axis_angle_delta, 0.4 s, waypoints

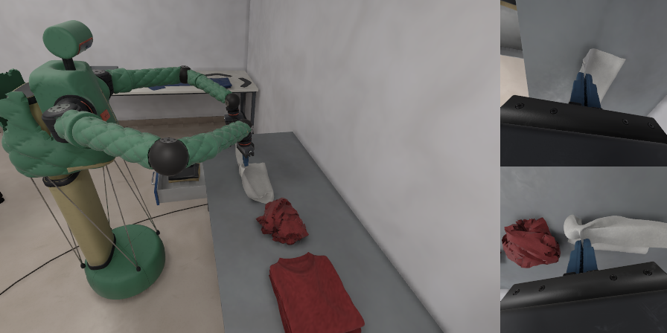R 820 -229 1055, 8 0 -100, -24 97 -2, 2. L 820 112 1056, 9 0 -100, 100 0 9, 2. Base. Camera 569 -1282 1814, 21 79 -58, 98 -21 5

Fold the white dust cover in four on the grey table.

right position: -4.7 0.0 -4.8; rotation: 0.02 1.00 -0.05 2.0; gripper: 0.3
left position: -4.7 0.0 -4.7; rotation: -0.08 1.00 0.04 2.3; gripper: 0.0
base: 0.0 0.0 0.0
